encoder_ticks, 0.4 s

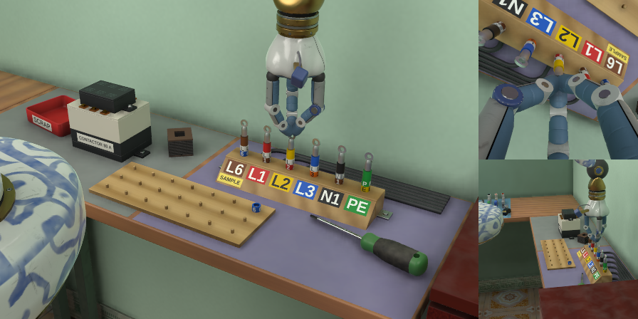R joints 14 48 9 87 -9 45 -98, 584 -69 823, 1 0 -100, -12 99 0, 0, tips 0 -5 146, 5 3 147, -4 3 147. Torso joints 519. Base. Camera -151 -544 1243, 69 54 -48, 62 -78 1
2203,2598,2150,3041,1942,2558,933,0,0,-5,146,5,3,147,-4,3,147,519,0,0,2048

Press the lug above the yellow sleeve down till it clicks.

2197,2619,2145,3036,1938,2547,940,0,0,0,144,-4,-2,142,3,-2,142,518,0,0,2047
